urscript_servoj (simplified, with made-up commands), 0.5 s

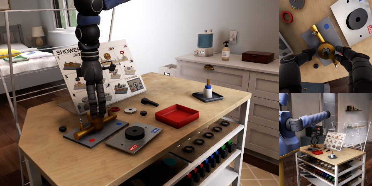R joints 101 6 -114 83 -68 14 27, 787 107 89, 1 0 -100, -77 63 0, 59, tips 0 -42 177, 15 39 178, -15 40 178. Torso joints 741. Camera 233 694 420, 50 -80 -33, -85 -52 -4
servoj([1.7544, 0.1014, -1.9918, 1.4468, -1.1931, 0.2390, 0.4645])
rq_move(157)
set_thumb([0.000, -0.042, 0.177])
set_index([0.015, 0.039, 0.178])
set_middle([-0.015, 0.040, 0.178])
set_torso([0.741])

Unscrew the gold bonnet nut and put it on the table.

servoj([1.6744, 0.1265, -1.8652, 1.4240, -1.3101, 0.1545, 1.4172])
rq_move(156)
set_thumb([0.000, -0.041, 0.177])
set_middle([-0.015, 0.039, 0.178])
set_torso([0.743])
